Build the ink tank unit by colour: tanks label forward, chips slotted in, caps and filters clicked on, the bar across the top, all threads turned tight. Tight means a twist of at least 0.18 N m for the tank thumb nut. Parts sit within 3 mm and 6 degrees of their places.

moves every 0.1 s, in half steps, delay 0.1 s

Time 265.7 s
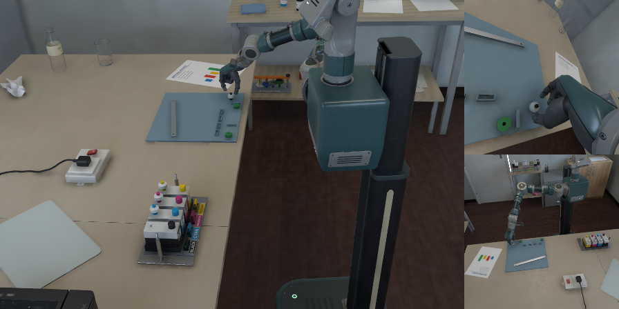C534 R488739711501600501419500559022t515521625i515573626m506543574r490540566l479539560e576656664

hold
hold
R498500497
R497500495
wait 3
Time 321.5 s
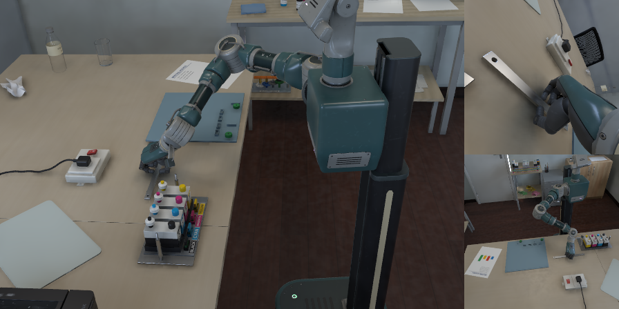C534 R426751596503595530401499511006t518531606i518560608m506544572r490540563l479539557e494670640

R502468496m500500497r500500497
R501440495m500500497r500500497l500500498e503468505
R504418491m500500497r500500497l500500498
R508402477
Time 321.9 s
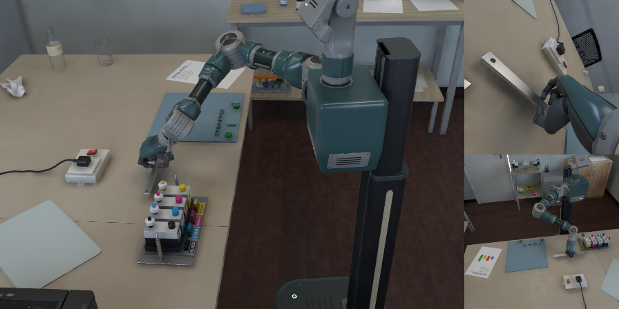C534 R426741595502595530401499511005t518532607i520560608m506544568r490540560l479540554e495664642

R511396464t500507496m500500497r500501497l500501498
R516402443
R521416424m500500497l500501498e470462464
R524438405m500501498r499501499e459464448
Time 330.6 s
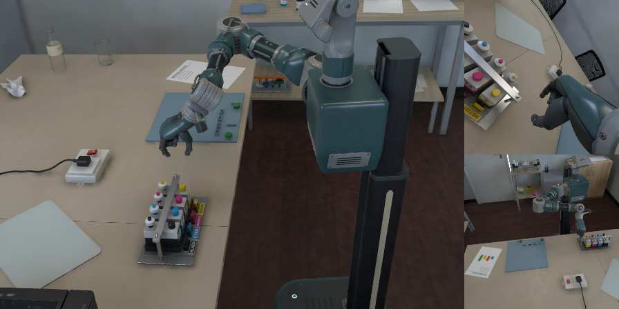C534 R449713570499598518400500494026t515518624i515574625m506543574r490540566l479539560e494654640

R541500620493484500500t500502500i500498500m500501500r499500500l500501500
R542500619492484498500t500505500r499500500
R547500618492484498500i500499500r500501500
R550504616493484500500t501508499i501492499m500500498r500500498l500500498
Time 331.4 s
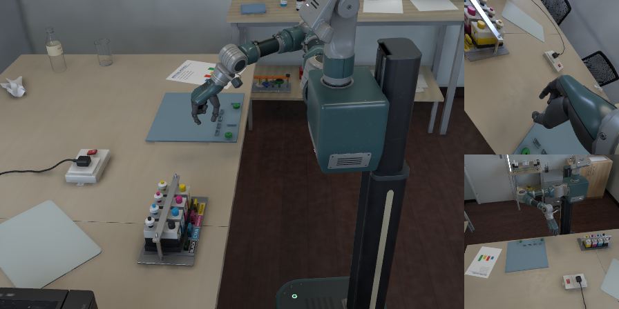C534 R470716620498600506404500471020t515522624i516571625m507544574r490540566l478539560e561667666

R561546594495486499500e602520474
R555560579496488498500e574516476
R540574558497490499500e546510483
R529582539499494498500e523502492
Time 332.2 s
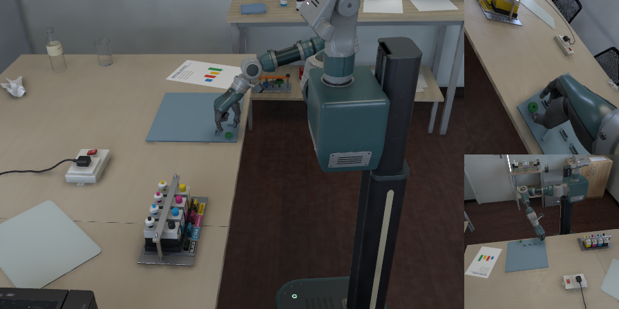C534 R485740642500600501409501459021t515521624i516572625m506544574r490540566l478539560e585672661

hold
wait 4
R498498497
hold
hold
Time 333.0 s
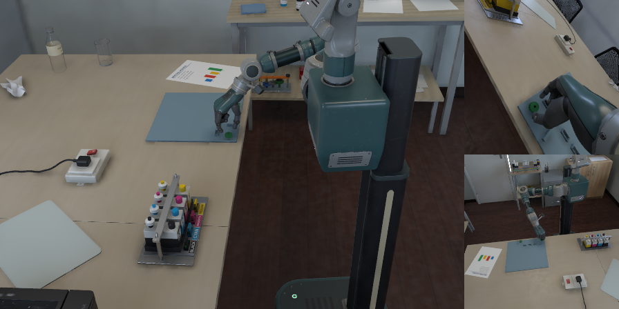C534 R485740642500600502409501459021t515521624i516572625m506544574r490540566l478539560e585672661

hold
R502508499
R503518498
R503524498
R503524498t500504500i500498500
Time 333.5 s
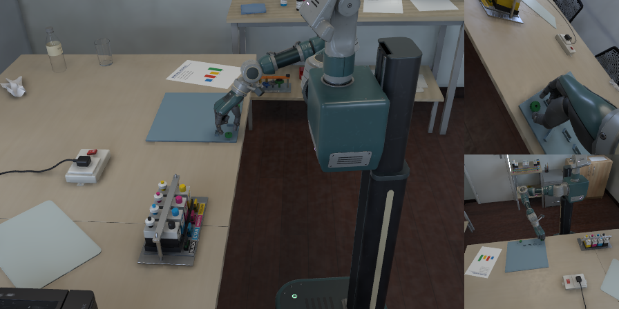C534 R485743642500600501409501459021t515521624i516572625m506544574r490540566l478539560e584671661

R501516497t500506500i500496500
R501510497
Rt500505500i500496500
Rt500504500i500496500
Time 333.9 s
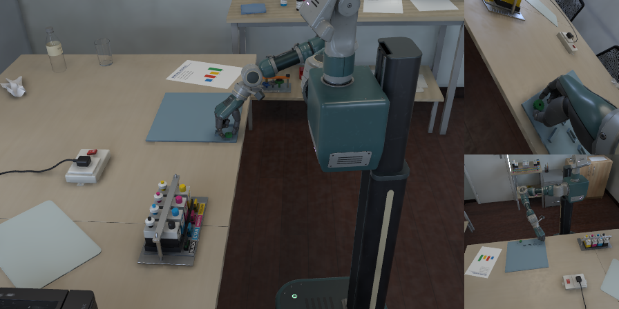C534 R485746642500600502409501459014t515527624i516568625m507544574r490540566l478539560e584671662

Rt500504500i500496500
R501494497t499500500i500499500
R500474496t500505498i500495498m500500499r500500499l501501499
R498450492500502500500t501511497i501489497m500500497r500500497l501500497e513506495
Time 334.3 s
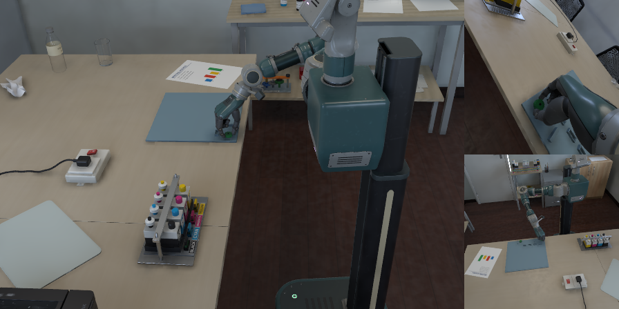C534 R485745642500600502409501459012t515528625i516567626m507544574r490540566l478539560e584671661

R489422476t502514496i502487496l501500497e505506497
R479404455500504500500m500500497r500500497l501500497e490502503
R466406428500508500500t502513496m500500497r500500497l501500497e466496513
R455422406499510498500m500500497
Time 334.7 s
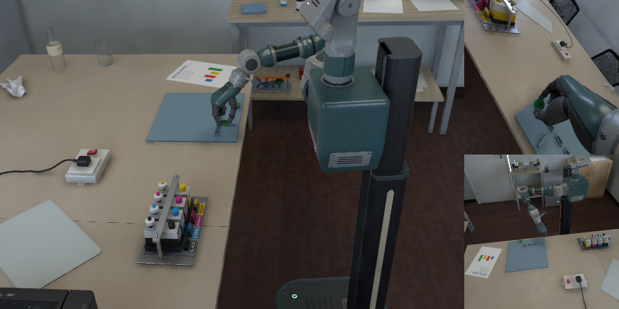C534 R481726634500600501407501463009t515530624i516565625m507544570r490540562l479539556e582671662

R450442393499510498500i501488497m500500497r500500497l500500498
R450460384499512498500m500500497l500500498
R451472378500512500500m500500497r500501497
R452480375498512501500m500500497l500501498
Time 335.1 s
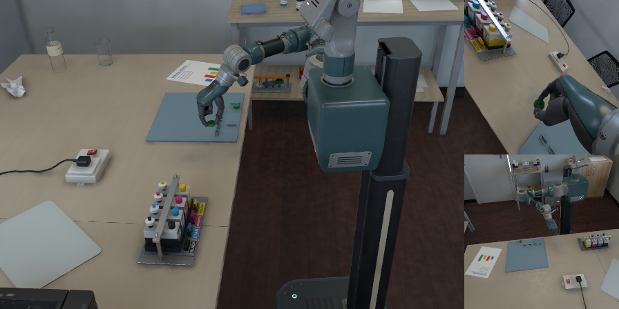C534 R471717613501600501405501470009t515531624i516565625m507544567r490540559l479539553e566668666

R454486374498514501500
R456490375498514501500i502487496m500500497r500501499e340466469
R458494374500514500500e336466451
R460498373500514500500m500501498r499501499l500501499e339470431
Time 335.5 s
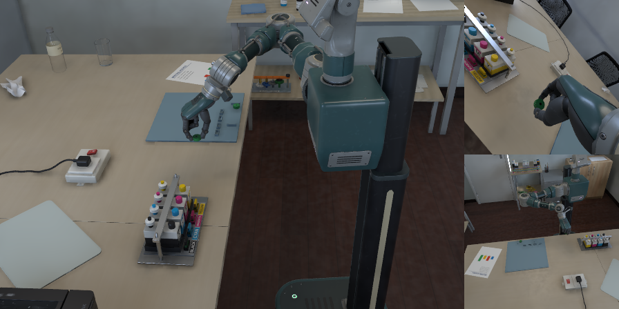C534 R460714584500600501402501480009t515531624i516565625m507544563r490541557l479540552e525659661

R463498371500514500500e348474416
R465498370498514501500e361480402
R467498369498512501500r500502499l500501500e375484385
R470500370500512500500e390486381
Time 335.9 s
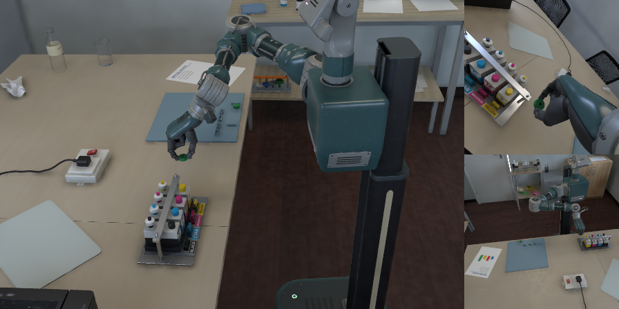C534 R452714561500600501401500489009t515531624i516565625m507545562r490542556l478541551e501655646

R471498369501512502500e404492368
R475498367501514502500e418500365
R477500368498514501500e435500362
R477500368498512501500
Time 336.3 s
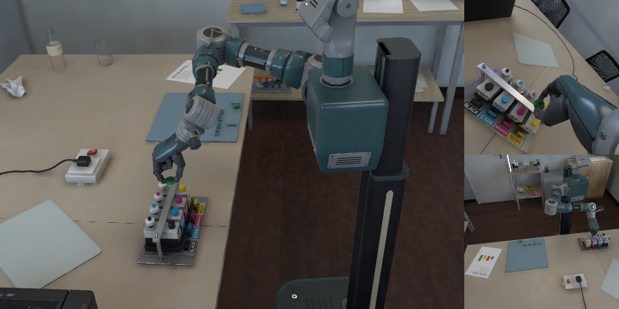C534 R446714533500600501400500499009t515531624i516565625m507545562r490543556l478542551e479653619

R480498369501512502500
R484500371501512502500e475510360
R488508382499512503500e488510378
R491516404499508503500e497514398
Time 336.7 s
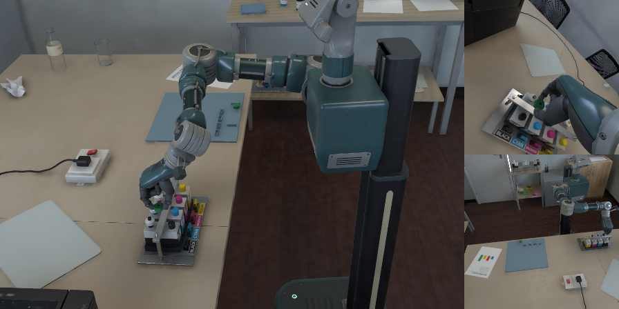C534 R441714503500600501400500509009t515531624i516565625m507545562r490543556l478542551e470655583

R495526443498504501500
R499530478498502501500
R501522497
hold
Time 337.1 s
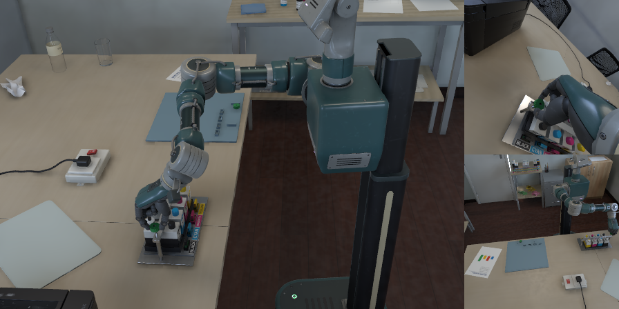C534 R440719495499600501401499511009t515531624i516565625m507545562r490543556l478542551e470658575

hold
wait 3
R504500502
hold
hold
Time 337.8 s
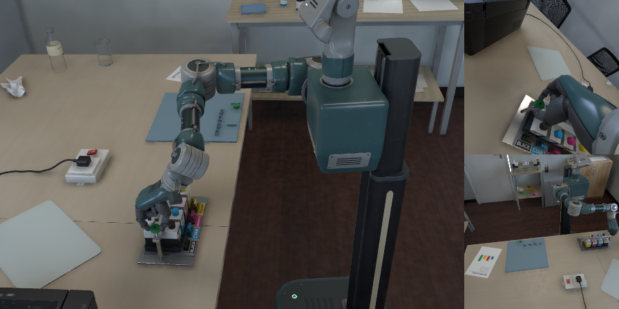C534 R440720495499600501401499511009t515531624i516565625m507545562r490543556l478542551e470659575

hold
Rt503512497i501487496
R502502499505500504500
R503506498507500508500
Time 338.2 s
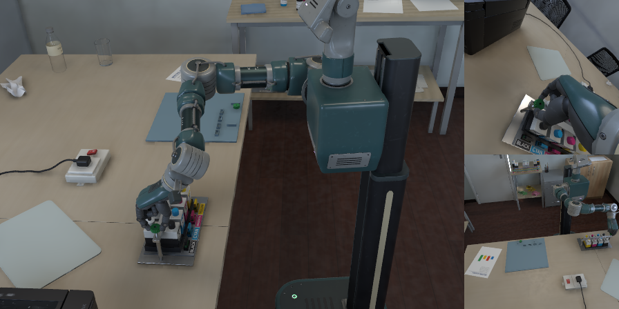C534 R440720496498600502401498511010t516530624i515565625m507545562r490543556l478542551e470658575

R503508498504500507500
R503510498
R502510499
R502510499
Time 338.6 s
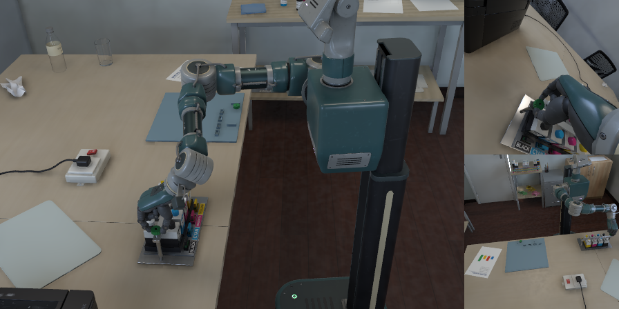C534 R441722495495600503401495511010t516530624i515565625m507545562r490543556l478542551e471659573

R502508499
R503508501
R503506501
R502506499t500513496
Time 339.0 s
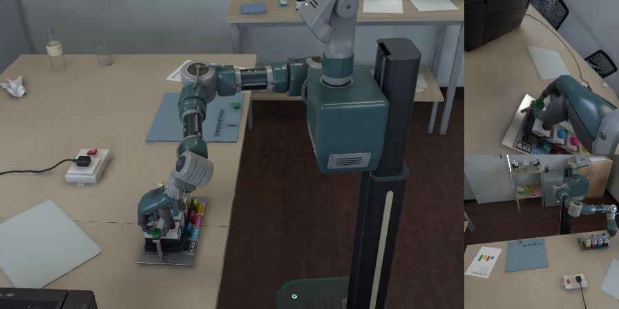C534 R441724495495600503401495511009t517530624i515565625m507545562r490543556l478542551e470660573

hold
R502500499
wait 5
Rt500512497i502488497
Rt500506499i501494499
Rt500499500i500500499
Ri500501500
Rt500498500i500501500
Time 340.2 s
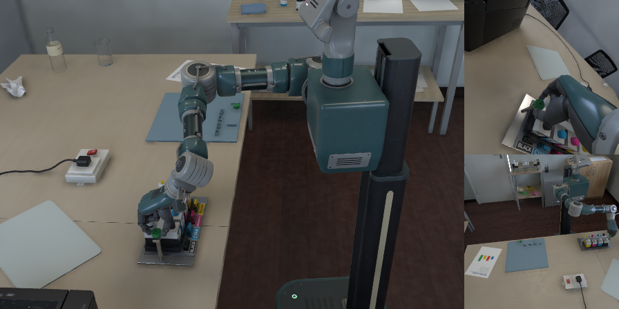C534 R441724495495600503401495511012t516529624i515567625m507545562r490543556l478542551e470660573

Rt500498500i500502500
hold
Ri500501500
Rt500498500m500499504r500498504l501498502
R501498490499500498500m500498507r500499503l500499503e500514496
R497496474496500493500t499498500m500499508r500498507l501498506e500530484
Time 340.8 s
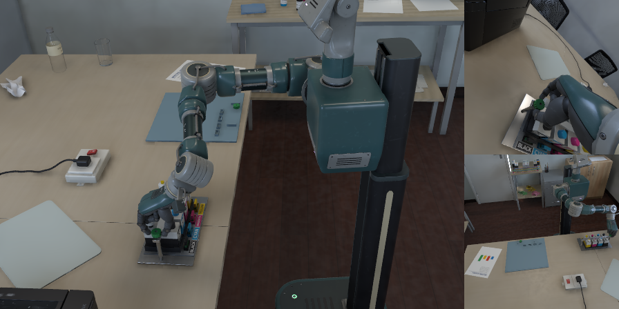C534 R441724495495600503401495511015t516527624i515568625m507545563r490543557l478541551e470661573

R506498474496500493500i500501500m500498505r500500504l500500504e502538487
R524500489m500499503r500500504l500500502e501542502
R529498511m500500502r500500502l500500502e499528519
R519498529t500499500m499500502r500500502
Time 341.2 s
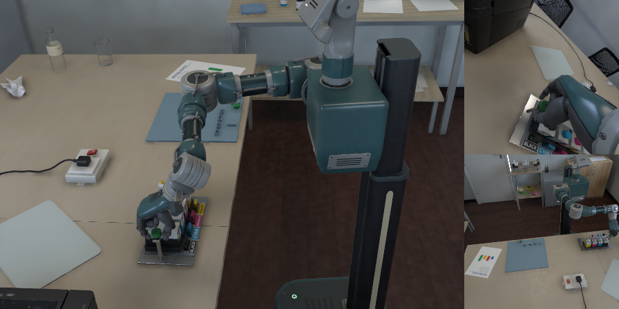C534 R442724491499600502401499511015t515525624i515569625m507542571r490541563l478540557e471667572

R516500537m499501503
R523502540i499492499r500499501l501500501
R511500535i499488499m500501501r500499501
R483500526i501486499
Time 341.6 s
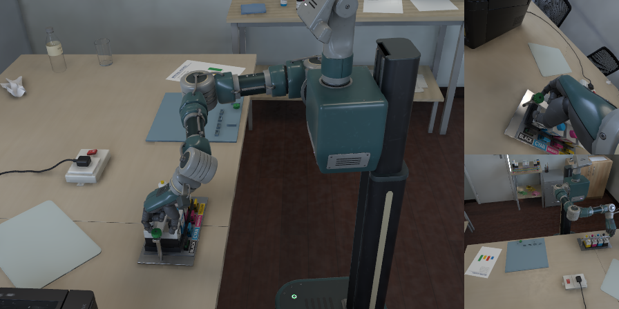C534 R445724498499600501401499511021t515524624i514578626m506543574r490541565l478540558e470669578

R459500509l500499501
R454500492i500499500
R466500476i500503500
R483500466
